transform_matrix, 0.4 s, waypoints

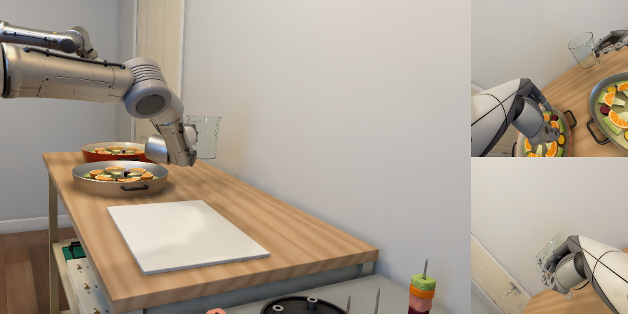R 735 278 194, 13 99 -3, 97 -12 20, 4, tips 17 42 133, 24 64 135, 7 62 135, -12 60 130. L 563 538 271, 0 0 -100, -100 0 0, 24, tips 14 -23 134, 16 -79 136, 7 -47 80, -11 -43 71. Base. Camera 187 -1065 385, 49 85 -19, 87 -49 7
right matrix: -0.190 0.973 0.131 0.735 0.060 -0.121 0.991 0.278 0.980 0.196 -0.035 0.194; gripper: 0.004; thumb: 0.017 0.042 0.133; index: 0.024 0.064 0.135; middle: 0.007 0.062 0.135; ring: -0.012 0.060 0.130
left matrix: 0.003 -1.000 0.003 0.563 -1.000 -0.003 -0.003 0.538 0.003 -0.003 -1.000 0.271; gripper: 0.024; thumb: 0.014 -0.023 0.134; index: 0.016 -0.079 0.136; middle: 0.007 -0.047 0.080; ring: -0.011 -0.043 0.071
base: 0.000 0.000 0.000

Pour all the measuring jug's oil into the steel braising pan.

right matrix: -0.194 0.976 0.096 0.775 0.054 -0.087 0.995 0.268 0.979 0.198 -0.035 0.140; gripper: 0.000; thumb: 0.013 0.061 0.125; index: 0.023 0.050 0.130; middle: 0.007 0.060 0.134
left matrix: 0.007 -1.000 0.002 0.563 -1.000 -0.007 0.000 0.539 0.001 -0.002 -1.000 0.272; gripper: 0.025; thumb: 0.014 -0.022 0.134
base: 0.000 0.000 0.001
